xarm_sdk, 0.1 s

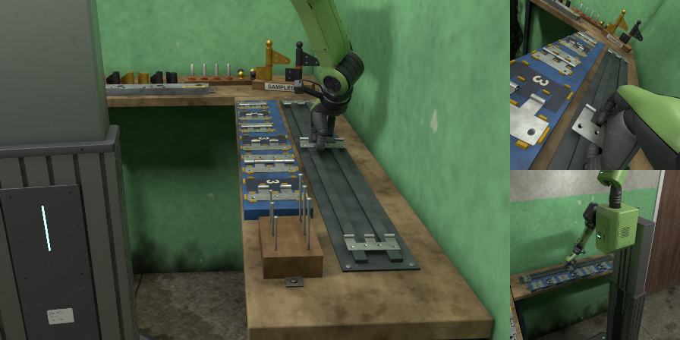R 41 -549 6, 2 8 -100, 99 -16 0, 20, tips 17 22 106, 17 71 107, 6 44 74, -10 40 66. Base. Camera -1055 -230 406, 92 -15 -37, -16 -99 0
arm.set_servo_cartesian([41.2, -549.2, 6.3, 179.8, -4.7, 80.7])
arm.set_gripper_position(180)
arm.move_thumb(16.7, 22.1, 106.1)
arm.move_index(17.2, 71.0, 107.3)
arm.move_middle(6.4, 43.8, 74.2)
arm.move_ring(-9.8, 40.1, 66.0)
base.move(0.0, 0.0, 0.0)

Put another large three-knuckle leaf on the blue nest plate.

arm.set_servo_cartesian([40.4, -552.1, 4.3, 179.9, -4.1, 80.6])
arm.set_gripper_position(182)
arm.move_thumb(16.7, 21.9, 106.1)
arm.move_index(16.2, 72.2, 107.6)
arm.move_middle(6.4, 43.8, 74.3)
arm.move_ring(-9.9, 39.9, 65.1)
